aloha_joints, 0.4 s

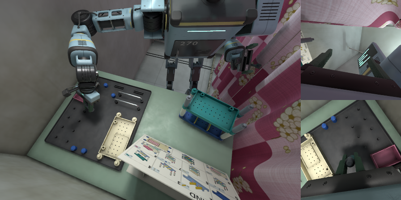R joints 106 90 -84 109 -112 75 -121, 457 -569 104, 33 -26 -91, -60 -80 1, 21. L joints -24 4 3 143 -11 51 104, 252 223 224, 55 -24 80, -81 9 58, 110. Torso joints 429. Base. Camera 741 -231 741, -46 -4 -89, -2 100 -3
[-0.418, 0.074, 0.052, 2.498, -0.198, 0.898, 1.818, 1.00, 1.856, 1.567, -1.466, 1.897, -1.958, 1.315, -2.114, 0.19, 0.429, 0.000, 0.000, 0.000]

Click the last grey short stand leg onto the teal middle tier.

[-0.419, 0.074, 0.053, 2.499, -0.198, 0.898, 1.818, 1.00, 1.860, 1.482, -1.390, 2.152, -1.964, 1.508, -1.846, 0.00, 0.429, 0.000, 0.000, 0.000]
